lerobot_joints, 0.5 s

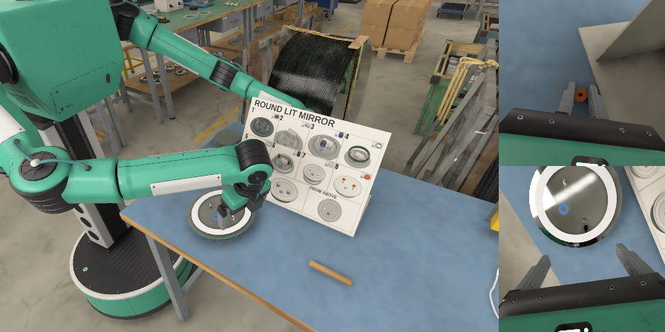R joints 72 16 -76 57 -96 94 -115, 698 -96 116, -23 12 -97, 43 90 1, 110. L joints 53 25 -49 43 -106 39 -33, 864 281 16, 61 -35 -71, -51 -86 0, 22. Torso joints 694. Base. Camera 949 -536 686, -35 69 -63, 90 44 -2
{"right_j1.pos": 72.2, "right_j2.pos": 15.8, "right_j3.pos": -75.7, "right_j4.pos": 57.0, "right_j5.pos": -95.7, "right_j6.pos": 93.9, "right_j7.pos": -115.1, "right_grip.pos": 100, "left_j1.pos": 53.1, "left_j2.pos": 24.6, "left_j3.pos": -49.3, "left_j4.pos": 43.5, "left_j5.pos": -106.3, "left_j6.pos": 39.5, "left_j7.pos": -32.8, "left_grip.pos": 20, "t1.pos": 693.7, "forward.pos": 0.0, "left.pos": 0.0, "turn_left.pos": 0.0}

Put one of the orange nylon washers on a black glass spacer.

{"right_j1.pos": 72.2, "right_j2.pos": 15.9, "right_j3.pos": -75.7, "right_j4.pos": 57.1, "right_j5.pos": -95.7, "right_j6.pos": 93.9, "right_j7.pos": -115.0, "right_grip.pos": 100, "left_j1.pos": 53.5, "left_j2.pos": 25.8, "left_j3.pos": -49.8, "left_j4.pos": 45.9, "left_j5.pos": -107.3, "left_j6.pos": 40.5, "left_j7.pos": -30.2, "left_grip.pos": 0, "t1.pos": 693.5, "forward.pos": 0.0, "left.pos": 0.0, "turn_left.pos": 0.0}
